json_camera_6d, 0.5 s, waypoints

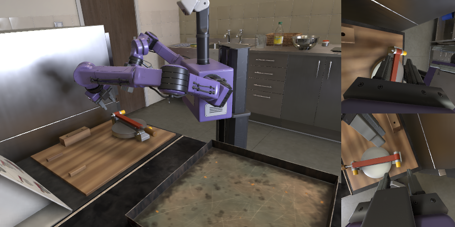R -211 -119 1125, -31 95 6, -66 -26 71, 46. L -280 -48 1033, 14 46 88, 60 -74 30, 40. Base. Camera 489, -6 -92 -39
{"right": {"position": [-0.211, -0.119, 1.125], "rotation": [-0.688, -0.179, -0.703, -0.658, -0.256, 0.709], "gripper": 0.046}, "left": {"position": [-0.280, -0.048, 1.033], "rotation": [-0.787, -0.487, 0.379, 0.602, -0.741, 0.297], "gripper": 0.040}, "base": [0.000, 0.000, 0.000]}

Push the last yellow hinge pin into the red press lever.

{"done": true}
